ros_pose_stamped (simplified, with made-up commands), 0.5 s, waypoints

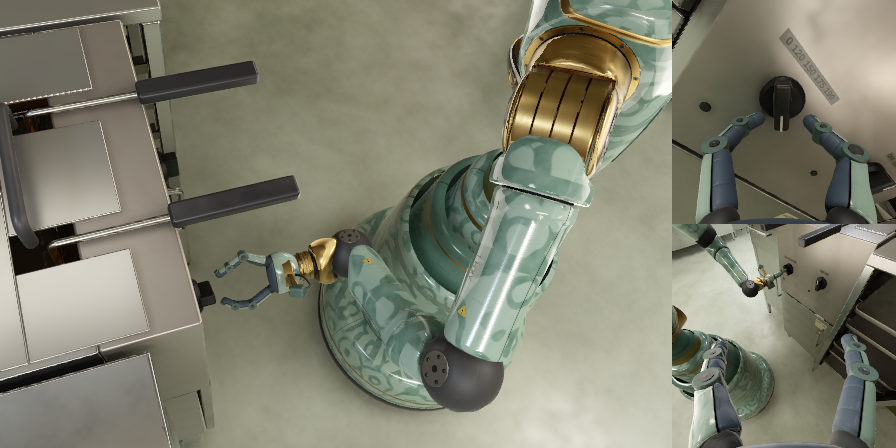R 372 -105 927, -10 88 -47, 99 12 1, 83, tips 0 -49 96, 0 49 97. L 313 379 711, 71 71 0, 51 -51 70, 29, tips 0 20 96, 0 -20 97. Camera 172 623 1514, 6 -44 -89, -89 -43 15
right_pose: {position: {x: 0.3720, y: -0.1054, z: 0.9274}, orientation: {x: -0.568, y: -0.642, z: -0.344, w: 0.383}}
right_gripper: {position: 0.0832}
right_thumb: {thumb_x: 0.0000, thumb_y: -0.0495, thumb_z: 0.0965}
right_index: {index_x: 0.0000, index_y: 0.0490, index_z: 0.0969}
left_pose: {position: {x: 0.3129, y: 0.3789, z: 0.7108}, orientation: {x: -0.503, y: -0.497, z: -0.707, w: 0.004}}
left_gripper: {position: 0.0289}
left_thumb: {thumb_x: 0.0000, thumb_y: 0.0201, thumb_z: 0.0963}
left_index: {index_x: 0.0000, index_y: -0.0197, index_z: 0.0965}

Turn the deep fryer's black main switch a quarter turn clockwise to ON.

right_pose: {position: {x: 0.3718, y: -0.1051, z: 0.9272}, orientation: {x: -0.568, y: -0.642, z: -0.344, w: 0.383}}
left_pose: {position: {x: 0.3229, y: 0.3189, z: 0.7152}, orientation: {x: -0.317, y: -0.633, z: -0.670, w: -0.224}}
left_gripper: {position: 0.0319}
left_thumb: {thumb_x: 0.0000, thumb_y: 0.0214, thumb_z: 0.0964}
left_index: {index_x: 0.0000, index_y: -0.0217, index_z: 0.0964}
